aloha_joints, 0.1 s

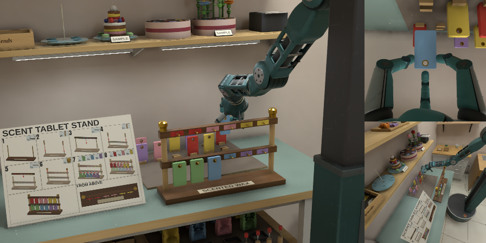R joints -6 36 44 -43 -59 -24, 726 -5 157, 81 3 -59, 26 88 40, 44, tips 0 -33 152, 29 17 152, -20 12 149. Torso joints 803. Base. Camera -939 743 667, 91 -31 -28, -33 -94 -3
[-0.104, 0.625, 0.771, -0.753, -1.033, -0.420, 0.30, 0.000, -0.033, 0.152, 0.029, 0.017, 0.152, -0.020, 0.012, 0.149, 0.803, 0.000, 0.000, 0.000]

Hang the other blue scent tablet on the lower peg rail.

[-0.129, 0.538, 1.002, -0.690, -1.177, -0.490, 0.20, 0.000, -0.026, 0.150, 0.020, 0.012, 0.149, -0.020, 0.012, 0.149, 0.803, 0.000, 0.000, 0.000]
